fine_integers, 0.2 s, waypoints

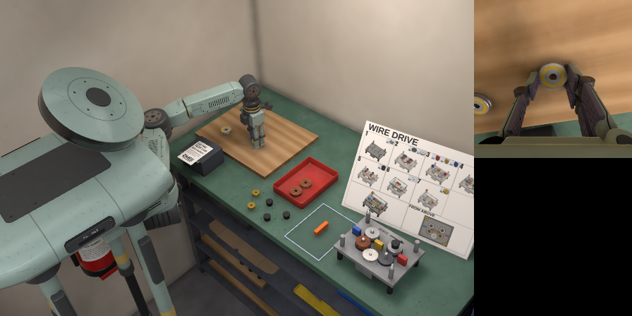R 767 223 39, 0 0 -100, -14 -99 0, 42. Camera -168 -1031 1335, 42 62 -66, 77 -63 -10
76726,22337,3866,31311,-2206,-41,4152

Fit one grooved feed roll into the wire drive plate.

76533,20926,6166,31314,-2208,-34,3263
